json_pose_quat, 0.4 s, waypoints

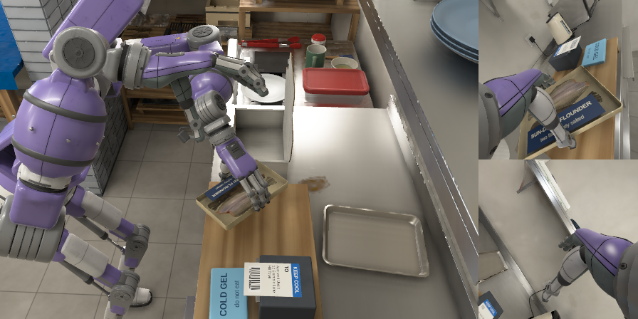R 483 -340 494, 61 -22 -76, 77 36 52, 96, tips 15 -12 123, 21 106 124, 4 106 125, -13 107 122. L 498 -160 112, 12 -7 -99, -66 74 -13, 96, tips 16 21 118, 21 -115 119, 4 -113 121, -13 -113 118. Base. Camera 521 -869 885, -3 73 -68, 100 4 0
{"right": {"position": [0.483, -0.340, 0.494], "rotation": [0.332, 0.555, 0.757, 0.100], "gripper": 0.096, "thumb": [0.015, -0.012, 0.123], "index": [0.021, 0.106, 0.124], "middle": [0.004, 0.106, 0.125], "ring": [-0.013, 0.107, 0.122]}, "left": {"position": [0.498, -0.160, 0.112], "rotation": [0.046, -0.357, 0.931, -0.055], "gripper": 0.096, "thumb": [0.016, 0.021, 0.118], "index": [0.021, -0.115, 0.119], "middle": [0.004, -0.113, 0.121], "ring": [-0.013, -0.113, 0.118]}, "base": [0.000, 0.000, 0.000]}

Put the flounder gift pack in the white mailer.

{"right": {"position": [0.483, -0.340, 0.493], "rotation": [0.331, 0.555, 0.756, 0.099]}, "left": {"position": [0.483, -0.086, 0.128], "rotation": [0.075, -0.477, 0.872, -0.079], "thumb": [0.013, 0.014, 0.120], "index": [0.021, -0.108, 0.122], "middle": [0.004, -0.109, 0.122], "ring": [-0.013, -0.106, 0.120]}}
